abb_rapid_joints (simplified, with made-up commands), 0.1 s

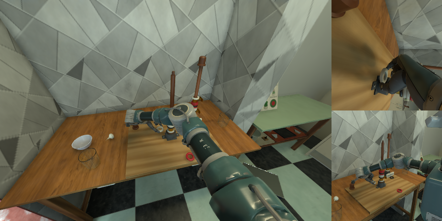R joints 86 15 -113 54 -123 99 -111, 646 -227 69, -44 -51 -74, 76 -65 0, 28, tips 15 17 124, 15 76 125, 6 45 62, -10 43 56, -22 42 51. Torso joints 671. Base. Head -25 35. Camera 135 -39 609, 74 -34 -58, -42 -91 0
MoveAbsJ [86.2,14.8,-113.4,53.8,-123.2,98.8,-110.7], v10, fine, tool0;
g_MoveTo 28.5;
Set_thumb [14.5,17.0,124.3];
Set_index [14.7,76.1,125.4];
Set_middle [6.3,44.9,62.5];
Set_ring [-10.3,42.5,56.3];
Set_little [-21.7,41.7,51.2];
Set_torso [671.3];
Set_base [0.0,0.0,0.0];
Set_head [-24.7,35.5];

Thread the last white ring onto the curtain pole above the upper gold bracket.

MoveAbsJ [85.3,13.8,-112.9,59.9,-122.1,103.3,-104.1], v300, fine, tool0;
g_MoveTo 13.0;
Set_thumb [15.8,25.7,123.4];
Set_index [16.3,66.9,124.3];
Set_middle [6.3,45.0,62.4];
Set_ring [-10.5,42.8,56.1];
Set_little [-21.3,41.7,51.1];
Set_base [0.0,-0.1,0.0];
